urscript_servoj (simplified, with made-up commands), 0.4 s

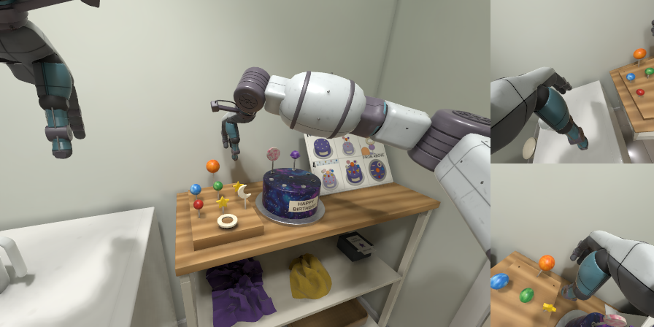R joints -34 116 87 104 62 -76 58, 825 -388 205, 18 -6 -98, 95 -26 19, 70, tips 21 13 153, 30 103 155, 6 103 154. L joints 150 33 -77 106 81 -98 72, 693 13 323, 0 0 -100, -100 0 0, 119, tips 21 14 152, 30 -130 154, 6 -130 154. Torso joints 289. Camera 251 -53 398, 77 -53 -35, -57 -82 0
right: servoj([-0.5911, 2.0297, 1.5164, 1.8215, 1.0875, -1.3271, 1.0064])
right: rq_move(106)
right: set_thumb([0.021, 0.013, 0.153])
right: set_index([0.030, 0.103, 0.155])
right: set_middle([0.006, 0.103, 0.154])
left: servoj([2.6194, 0.5696, -1.3524, 1.8575, 1.4187, -1.7161, 1.2564])
left: rq_move(0)
left: set_thumb([0.021, 0.014, 0.152])
left: set_index([0.030, -0.130, 0.154])
left: set_middle([0.006, -0.130, 0.154])
set_torso([0.289])

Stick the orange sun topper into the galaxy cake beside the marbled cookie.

right: servoj([-0.6539, 2.1372, 1.5144, 1.8004, 0.9601, -1.3046, 1.1464])
right: rq_move(105)
right: set_index([0.030, 0.102, 0.155])
left: servoj([2.6181, 0.5696, -1.3530, 1.8596, 1.4180, -1.7153, 1.2588])
set_torso([0.290])
